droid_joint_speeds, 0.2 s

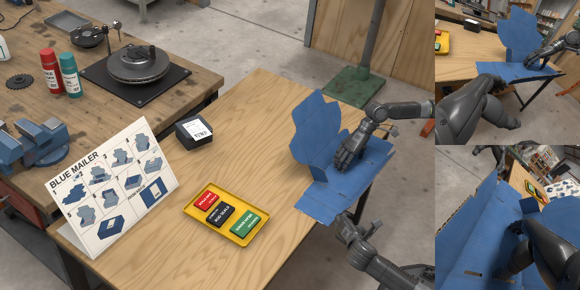R joints 61 25 -65 75 82 -60 -39, 533 -37 815, 2 3 -100, 24 97 3, 96, tips 15 -11 122, 21 106 124, 4 106 125, -13 107 121, -28 105 102. L joints -4 43 4 102 99 -61 1, 387 249 838, -16 -80 -57, -98 20 0, 80, tips 15 1 125, 21 -94 125, 4 -95 125, -13 -95 122, -27 -92 108. Torso joints 283. Base. Camera 208 1316 2093, 43 -60 -68, -81 -59 0

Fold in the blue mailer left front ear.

[0.00, 0.00, 0.00, 0.00, 0.00, 0.00, 0.00, 0.10, 0.000, 0.000, 0.000, 0.000, 0.000, 0.000, 0.000, 0.000, 0.000, 0.000, 0.000, 0.000, 0.000, 0.000, 0.000, -0.09, -0.01, 0.03, 0.09, -0.02, 0.04, 0.02, 0.16, 0.000, 0.000, 0.000, 0.000, 0.000, 0.000, 0.000, 0.000, 0.000, 0.000, 0.000, 0.000, 0.000, 0.000, 0.000, 0.000, 0.000, 0.000, 0.00]
